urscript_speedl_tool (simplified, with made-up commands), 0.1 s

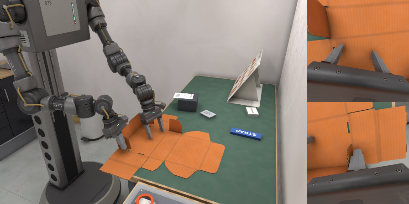R -149 618 845, 33 93 -13, -36 0 -93, 0. L -2 639 978, 26 93 -25, -70 0 -71, 76. Base. Camera 1476, -1 43 90, 100 3 0

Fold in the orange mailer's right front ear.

right: speedl(in_tool([-0.022, -0.147, 0.006, -0.02, -0.44, -0.01]), a=5)
right: rq_move(255)
left: speedl(in_tool([0.000, 0.000, 0.000, 0.00, 0.00, 0.00]), a=5)
left: rq_move(79)
set_base([0.000, 0.000, 0.00])
